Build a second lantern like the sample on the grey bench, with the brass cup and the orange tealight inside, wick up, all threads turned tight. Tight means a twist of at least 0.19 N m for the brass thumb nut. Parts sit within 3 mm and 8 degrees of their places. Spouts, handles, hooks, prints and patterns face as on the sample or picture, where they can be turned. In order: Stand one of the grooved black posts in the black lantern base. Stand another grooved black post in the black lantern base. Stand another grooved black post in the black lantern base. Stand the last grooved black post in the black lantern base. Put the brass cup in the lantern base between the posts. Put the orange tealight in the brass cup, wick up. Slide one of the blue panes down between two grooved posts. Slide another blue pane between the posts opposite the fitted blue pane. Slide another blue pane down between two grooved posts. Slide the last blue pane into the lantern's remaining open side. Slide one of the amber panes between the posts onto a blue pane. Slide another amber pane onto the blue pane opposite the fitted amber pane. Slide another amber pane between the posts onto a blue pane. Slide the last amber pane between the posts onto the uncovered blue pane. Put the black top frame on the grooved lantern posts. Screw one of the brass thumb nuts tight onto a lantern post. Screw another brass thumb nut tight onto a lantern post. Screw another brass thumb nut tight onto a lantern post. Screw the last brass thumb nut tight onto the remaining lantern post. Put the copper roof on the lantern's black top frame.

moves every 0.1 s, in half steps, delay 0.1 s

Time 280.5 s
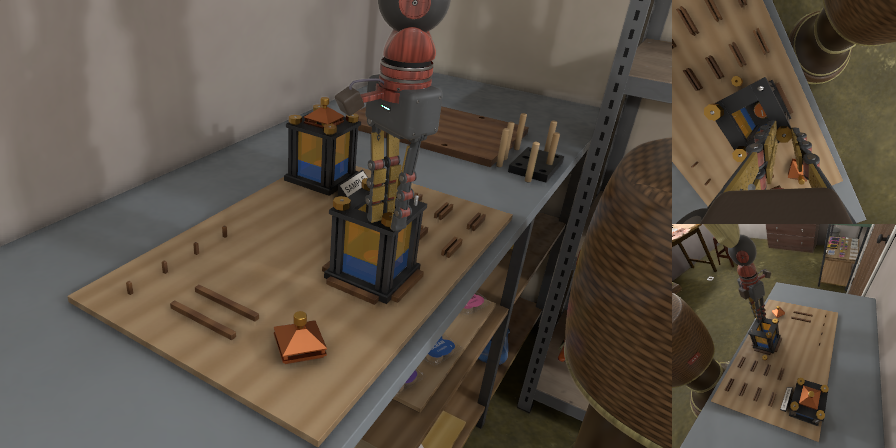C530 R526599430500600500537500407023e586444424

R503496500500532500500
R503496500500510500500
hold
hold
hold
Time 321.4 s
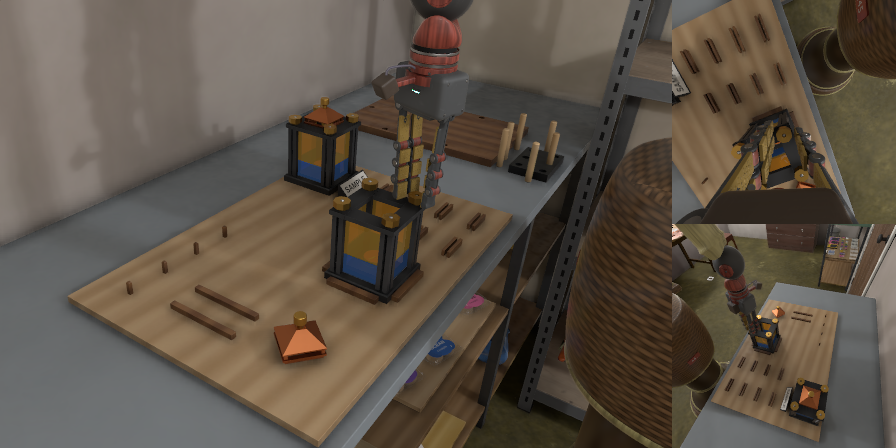C530 R538599446501600501575500434033e592441432

R503496500498390501500
R503496500500390500500
R503498500500390500500
R503496500500390500500
R503496500500390500500
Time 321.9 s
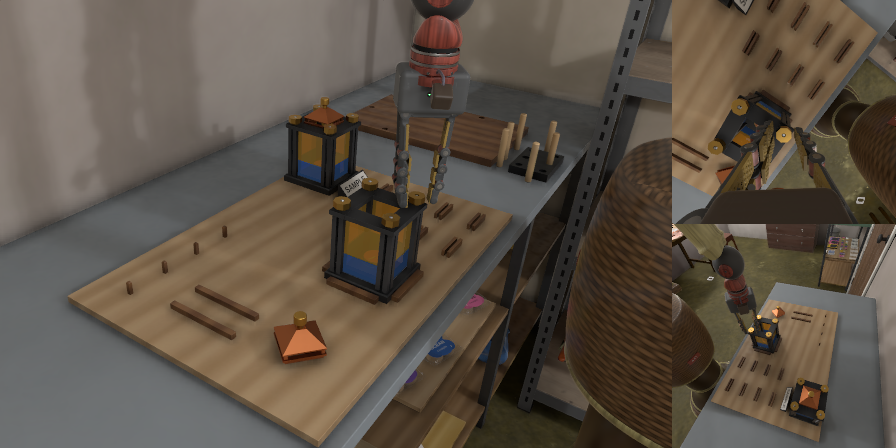C530 R538599446500600500597500524033e592441432

R503496500500390500500
R503498500500390500500
R503498500500390500500
R503498500500390500500
R503496500500390500500
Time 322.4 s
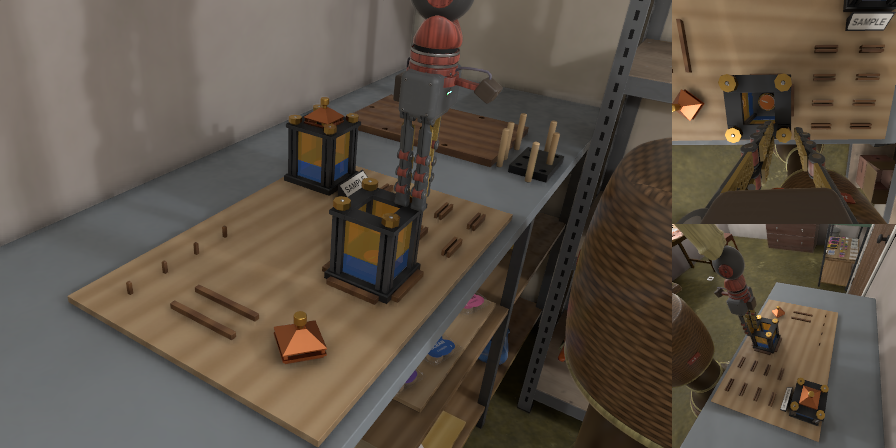C530 R537599446500600501534499594033e592441432

R503496500500390500500
R503496500500390500500
R503498500500390500500
R503498500500390500500
R503496500500392500500
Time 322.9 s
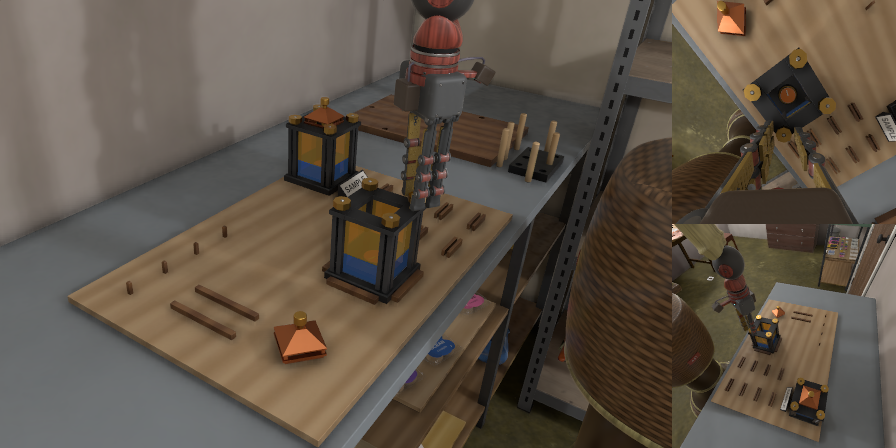C530 R538599446500600501442500581033e592441432

R503496500500392500500
R504496499500390500500
R503498498500390500500
R502496499500390500500
R501496502500390500500
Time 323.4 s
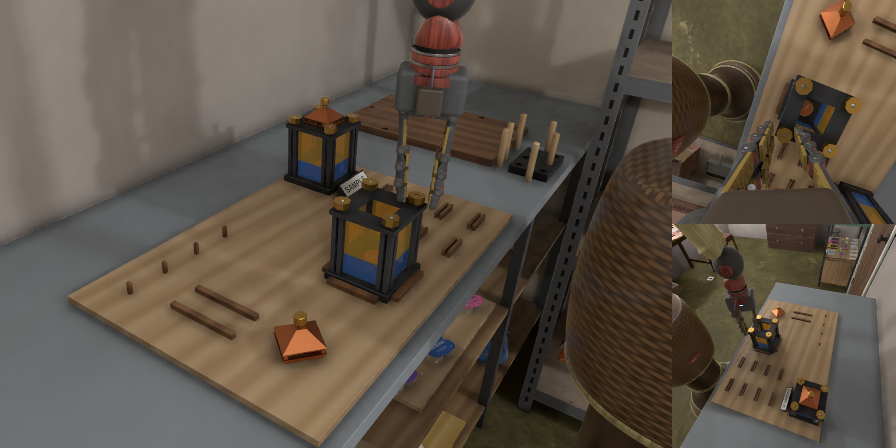C530 R538599446500600501400500498033e592441432

R503496500498390501500
R503498500498396501483
R503496500500424500500
R503496500500456500500
R503496500500482500500
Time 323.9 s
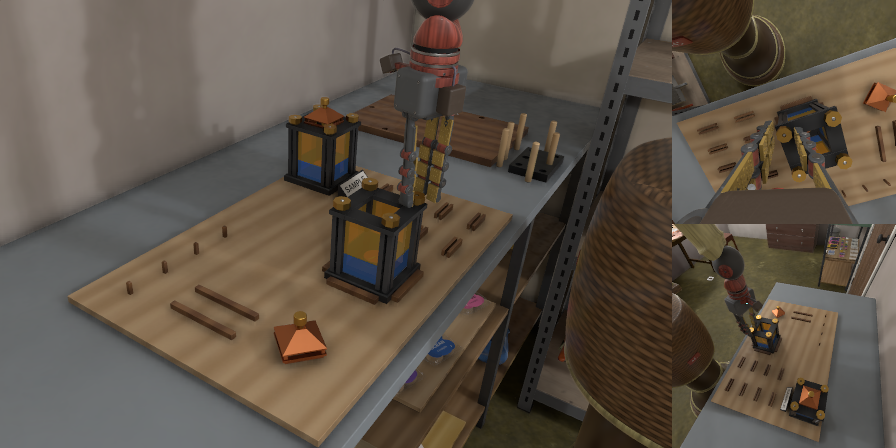C530 R537599446500600500428500431027e592441432

hold
hold
R504498499500508500500
R504498499500544500500
R504498499500584500500
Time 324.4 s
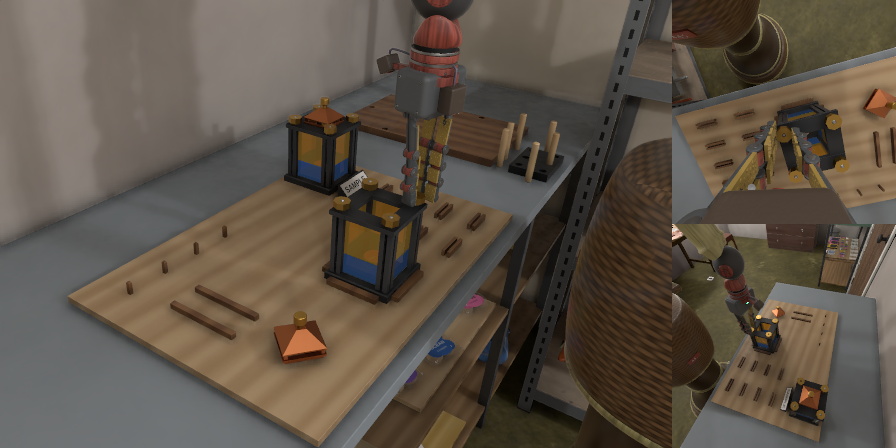C530 R537599446500600500422500438023e592441432

R503498500500606500500
R503498500500610500500
R503498500500610500500
R503498500500610500500
R503498500500612500500
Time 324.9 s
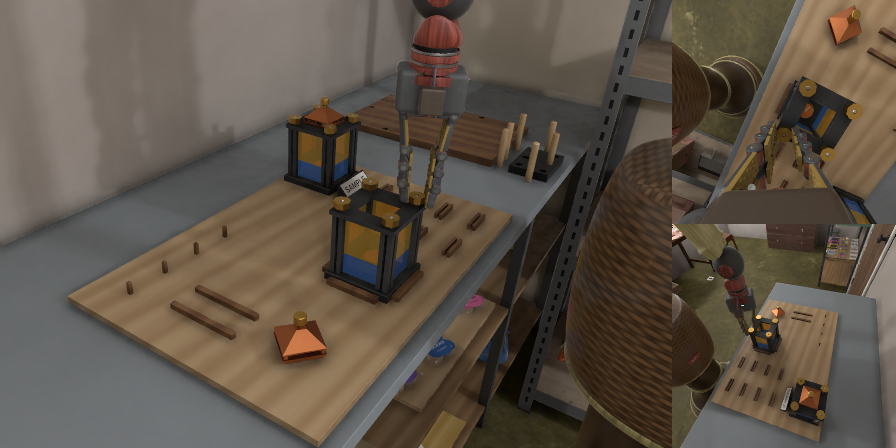C530 R537599446500600500404500528023e592441432

R503498500500612500500
R503498500500612500500
R503498500500610500500
R503498500500610500500
R503498500502612499500
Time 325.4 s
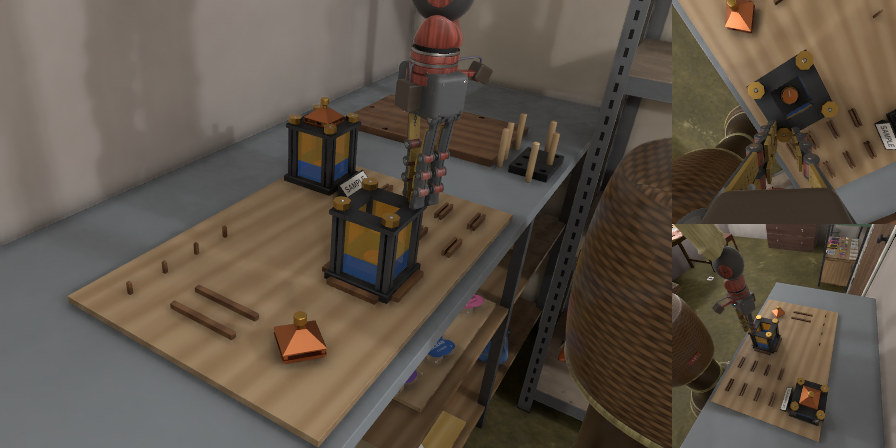C530 R538599446500600500470500595023e592441432

R503498500502612499500
R503498500500612500500
R503498500501610502500
R503498500501610502500
R503498500501612502500
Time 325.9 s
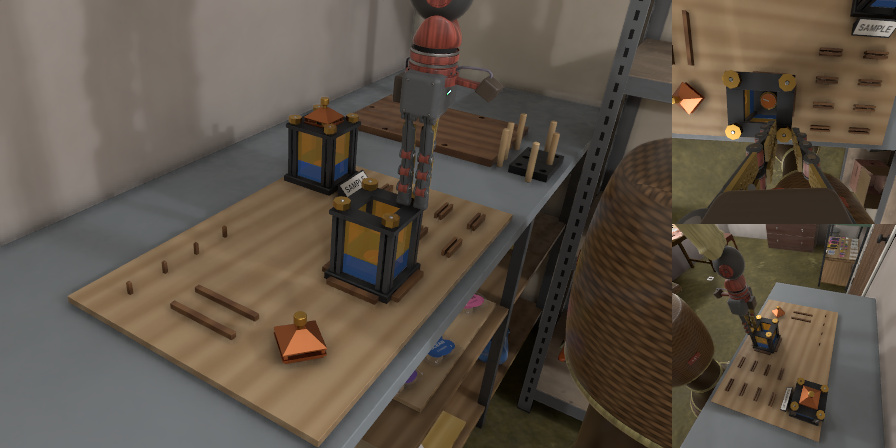C530 R537599446500600500562500578023e592441432

R503498500500612500500
R503498500500612500500
R503498500500610500500
R503498500500610500500
R503498500500612500500
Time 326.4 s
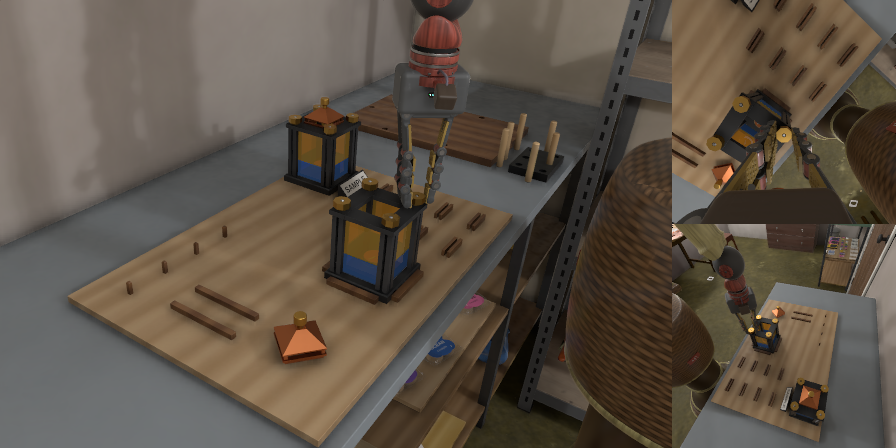C530 R537599446500600500600500492023e592441432

R503498500500612500500
R503498500500612500500
R503498500500610500500
R503498500500610500500
R504498499500612500500
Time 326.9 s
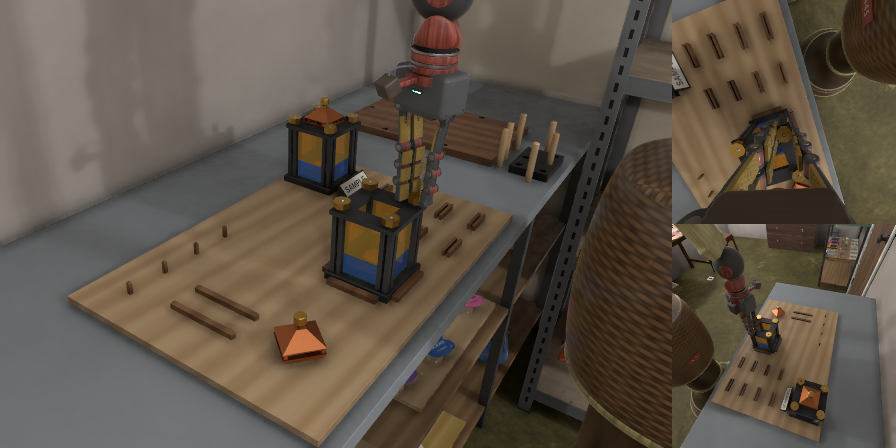C530 R537599446500600500549500413023e592441432

R504498499500606500510
R503498500500570500500
R503498500502532499500
hold
R502496499500502500500
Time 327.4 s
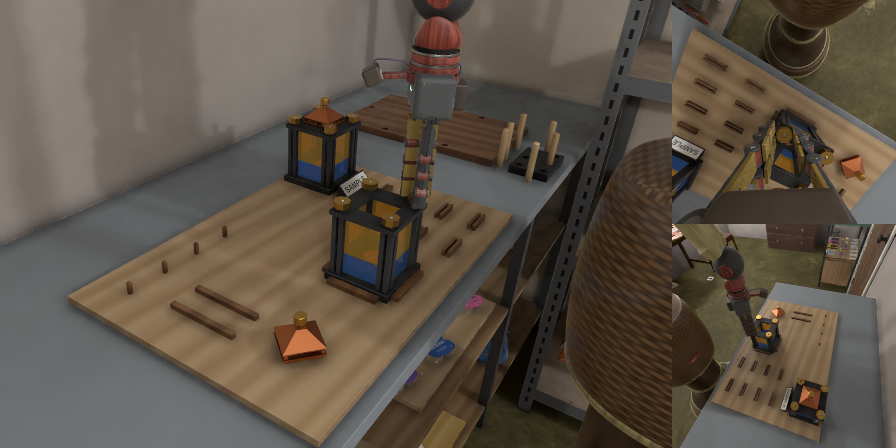C530 R537599446501600501498501400033e592441432

hold
hold
hold
hold
R503496500500456500500
R503496500500414500500
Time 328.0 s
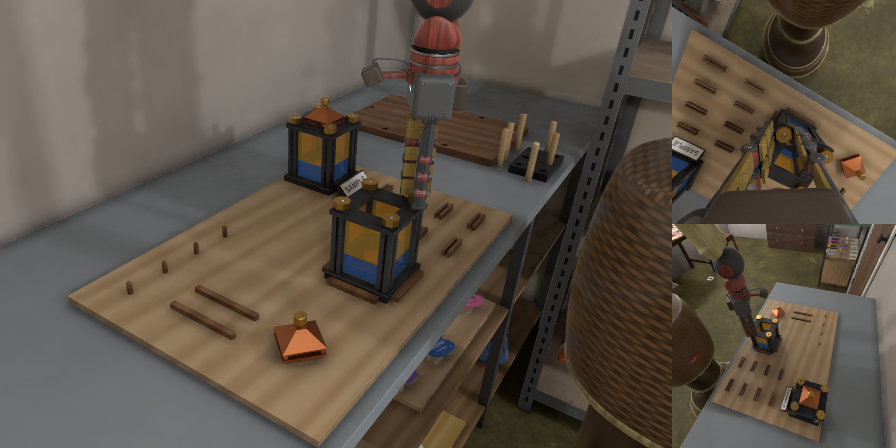C530 R537599446500600500508500400033e592441432

R503496500500392500500
R503498500500390500500
R503498500498390501500
R504496499498390501500
R504496499500390500500
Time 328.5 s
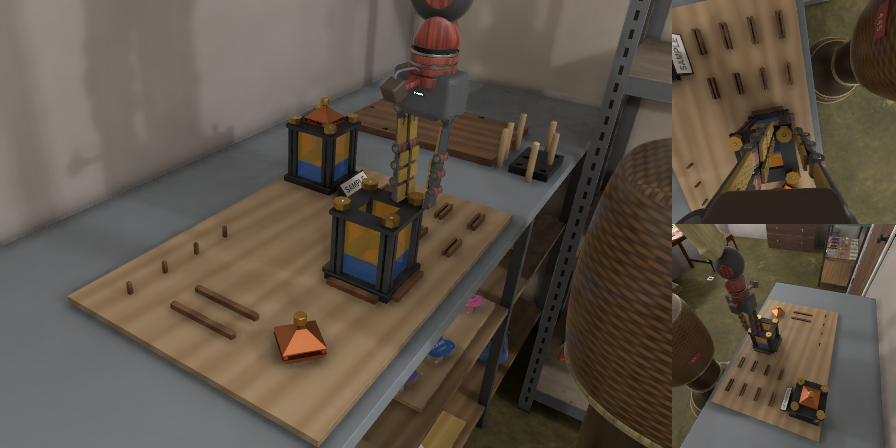C530 R537599446500600500586500449033e592441432

R503496500500390500500
R503498500500390500500
R503498500500390500500
R503498500500390500500
R503496500500390500500
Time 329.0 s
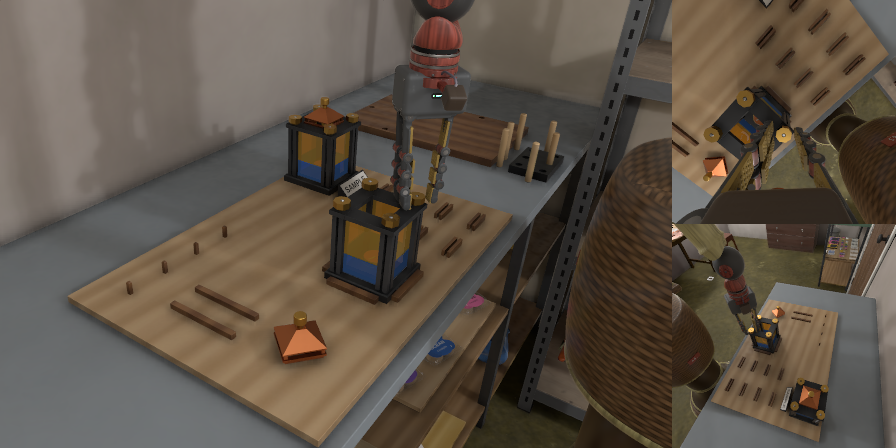C530 R538599446500600500590499543033e592441432

R503496500500390500500
R503496500500390500500
R503496500500390500500
R503496500500390500500
R503498500500390500500
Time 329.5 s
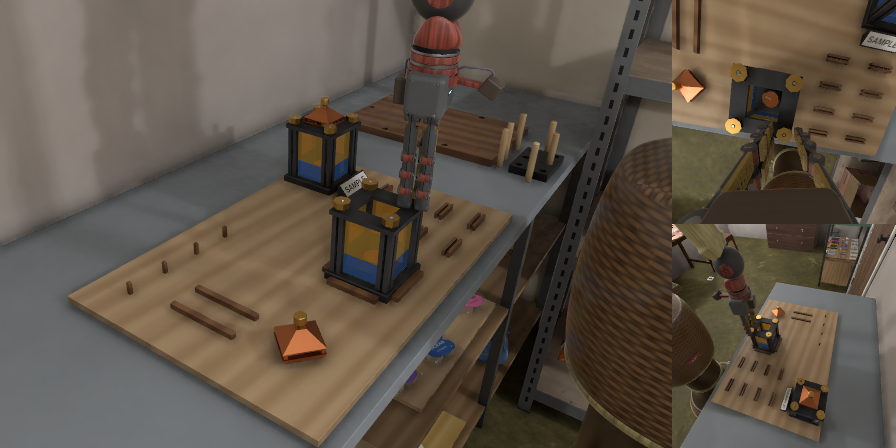C530 R538599446500600501516499599033e592441432

R503498500500390500500
R503498500500390500500
R503496500500390500500
R503496500500390500500
R503496500500390500500
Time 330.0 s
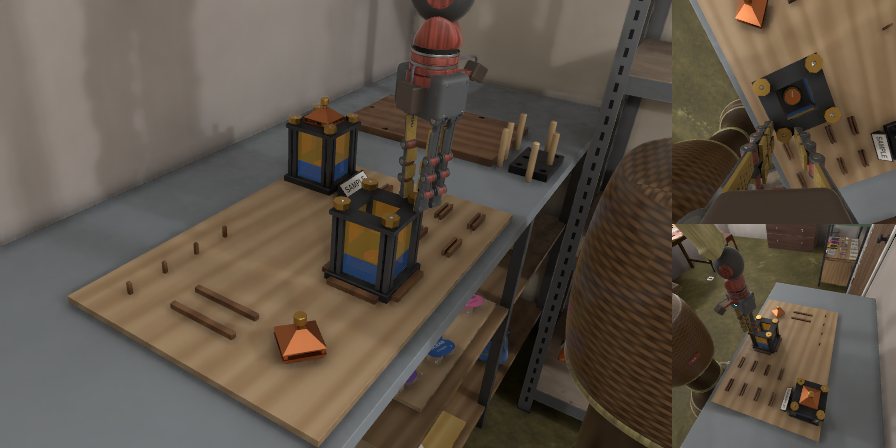C530 R538599446500600501427500568033e592441432

R503496500500390500500
R503496500500392500500
R503496500500392500500
R503498500500390500500
R503498500500390500500
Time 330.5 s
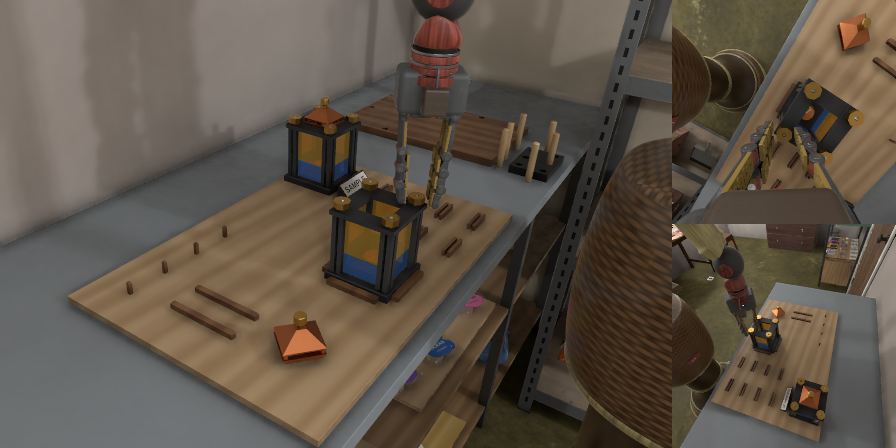C530 R538599446500600501402500479033e592441432

R503498500500396500483
R502496499498424501500
R503496500498456501500
R503496500500482500500
R503496500500494500500
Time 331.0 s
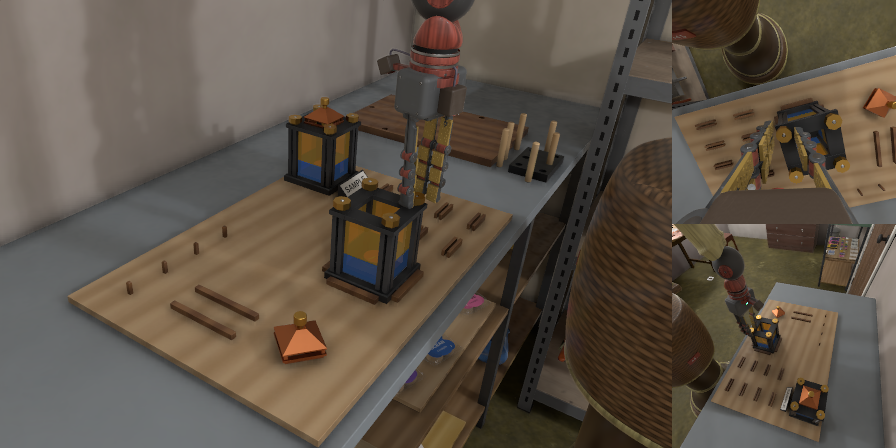C530 R538599446500600500429500429030e592441432

hold
R503496500500508500500
R503496500500544500500
R503496500500584500500
R503496500500606500490
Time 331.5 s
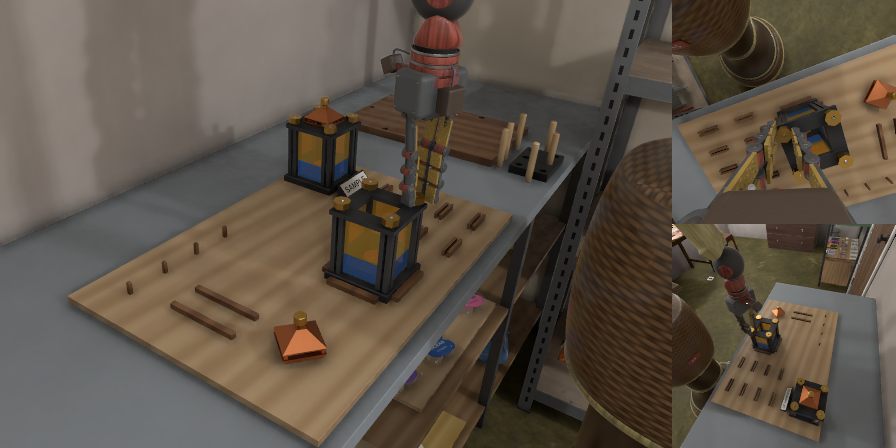C530 R537599446500600500412500452023e592441432

R503496500500610500500
R503496500500610500500
R503496500500612500500
R503496500500612500500
R503496500500612500500
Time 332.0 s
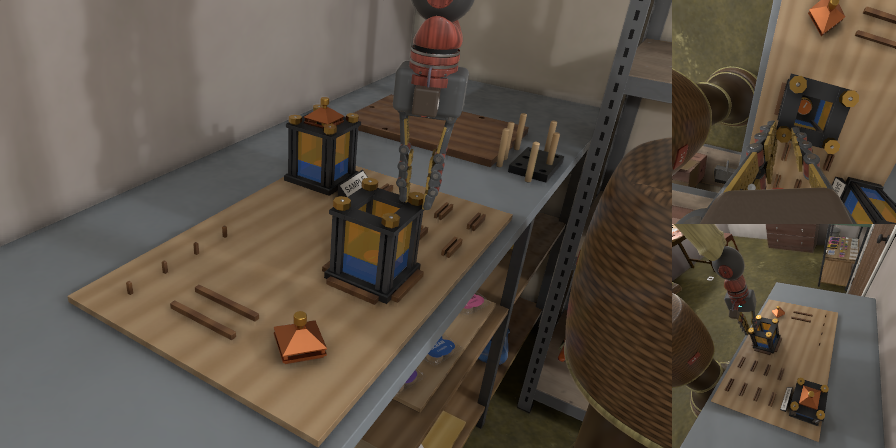C530 R537599446500600500411500546023e592441432

R503496500500610500500
R503496500500610500500
R503496500500612500500
R503496500502612499500
R503496500502612499500
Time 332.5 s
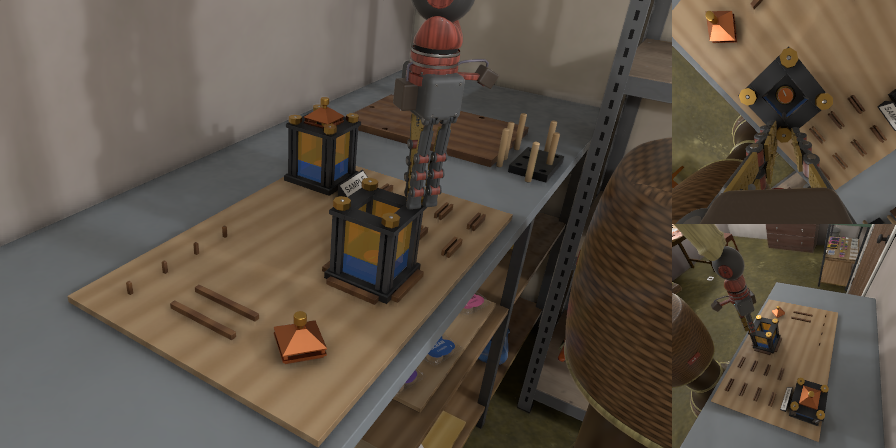C530 R537599446500600500489500599023e592441432

R503496500500612500500
R503496500501612502500
R504496499501610502500
R504496499500610500500
R503496500500612500500
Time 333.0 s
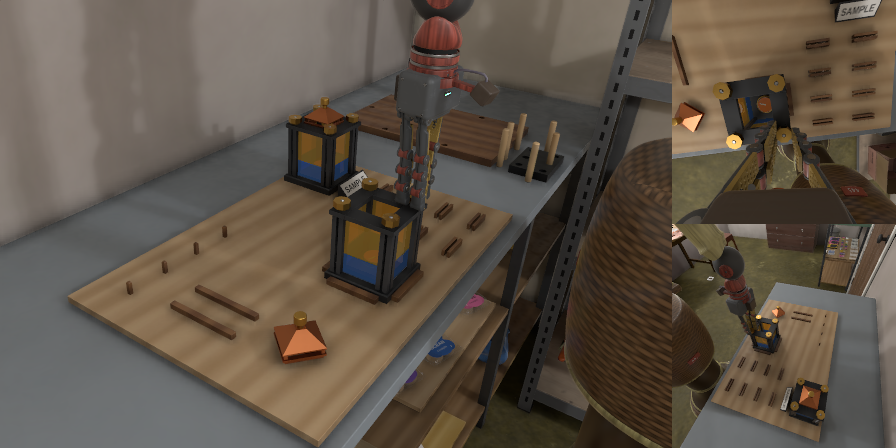C530 R537599446500600500576499565023e592441432

R503496500500612500500
R504496499500612500500
R504496499500610500500
R504496499500610500500
R504496499500612500500
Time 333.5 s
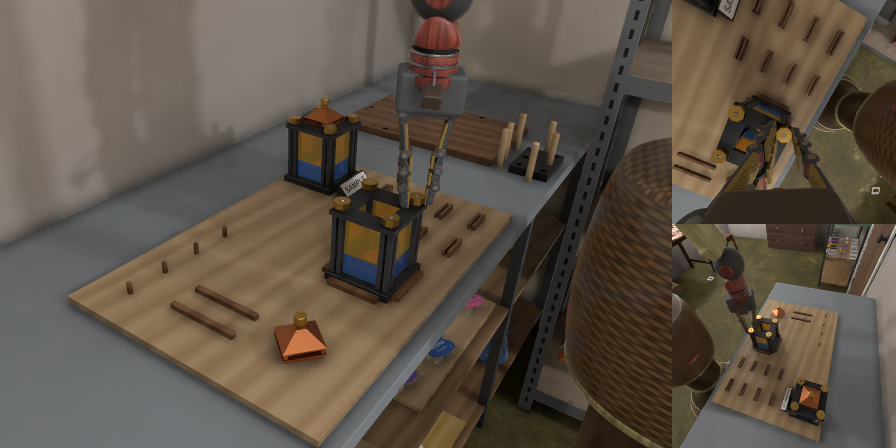C530 R537599446500600500596500473023e592441432

R503496500500612500500
R503496500500612500500
R503496500500612500500
R503496500500610500500
R503496500500604500510
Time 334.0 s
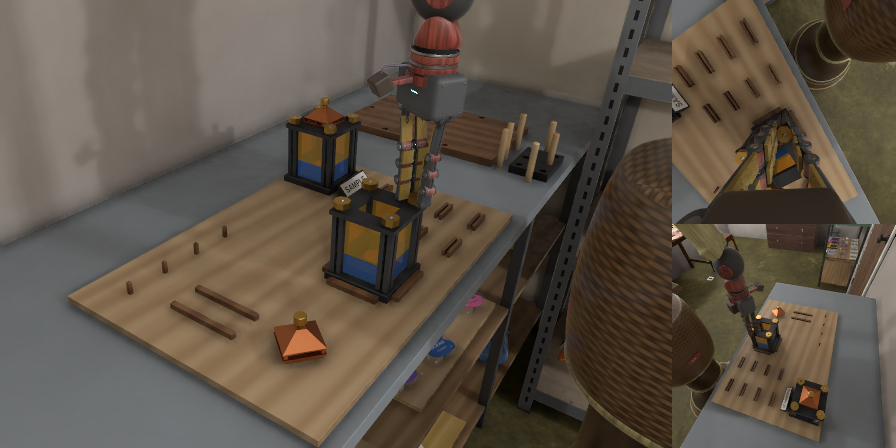C530 R537599446500600500530500405023e592441432

R503496500500570500500
R503496500500534500500
hold
hold
hold
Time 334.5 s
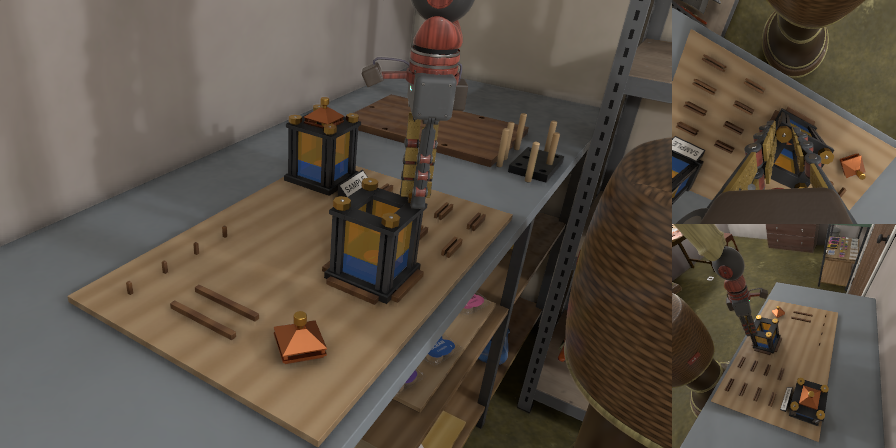C530 R538599446500600500498500400032e592441432

hold
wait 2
R504498499500458500500
R504498499500416500500
R503498500500394500500
R503496500500392500500
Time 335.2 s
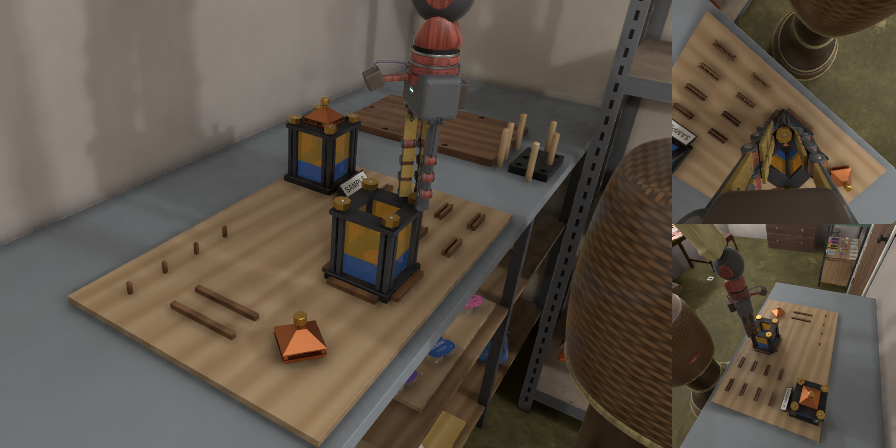C530 R538599446500600500534500406033e592441432

R503496500500392500500
R503496500500392500500
R503496500500392500500
R503496500500392500500
R504498499498392501500
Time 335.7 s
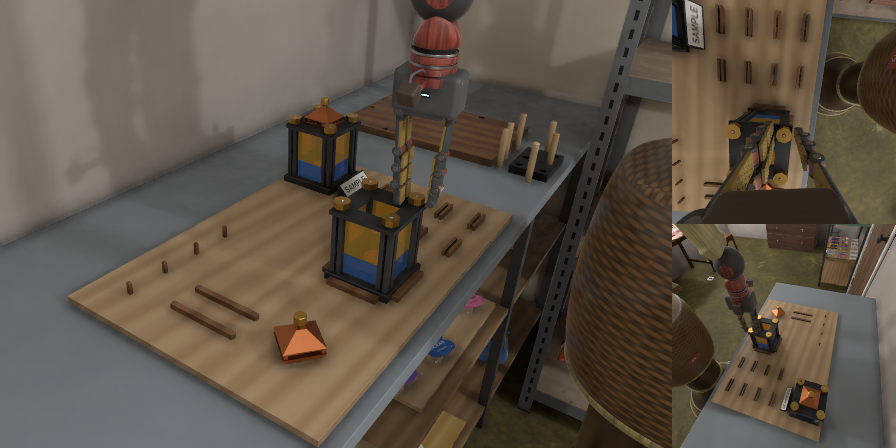C530 R538599446501600501597500474033e592441432

R503498500498392501500
R503496500500392500500
R503496500500392500500
R502496499500392500500
R503498500500392500500
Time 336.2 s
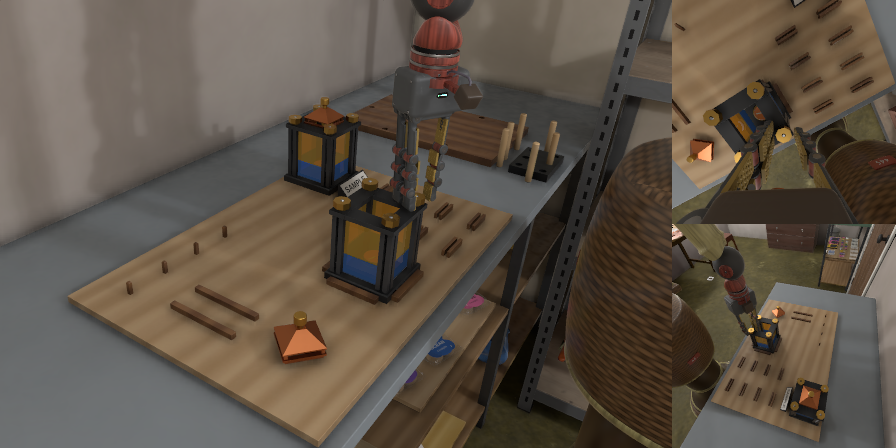C530 R538599446500600500577500564033e592441432

R503496500500392500500
R503498500500398500500
R503496500500426500500
R503498500500456500500
hold
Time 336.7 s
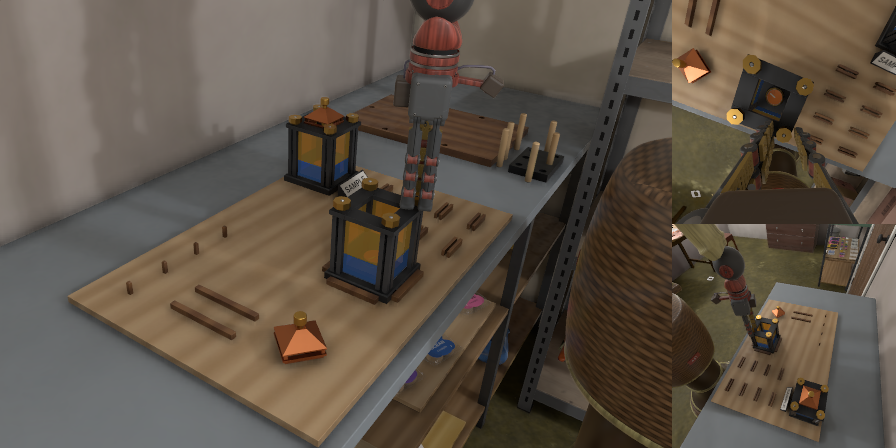C530 R538599446500600500507500600033e592441432

R503496500500494500500
hold
R503496500500500500483
hold
hold
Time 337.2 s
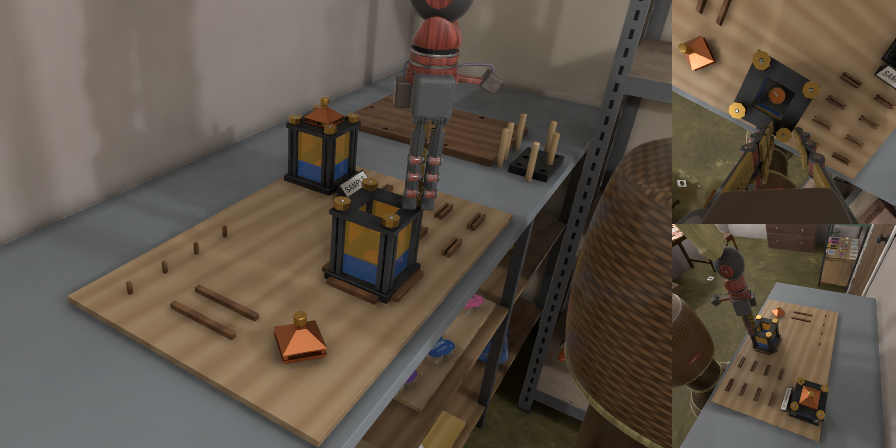C530 R537599446501600500502500600032e591441432

hold
hold
hold
hold
hold
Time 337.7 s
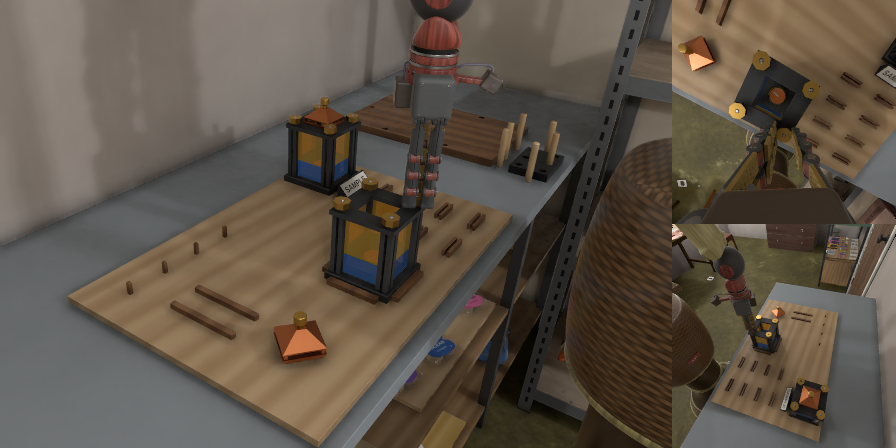C530 R537599446501600500502500600023e591441432

R503496500501524502500
R503498500501566502500
R503498500500598500500
R503498500500610500500
R503498500500612500500
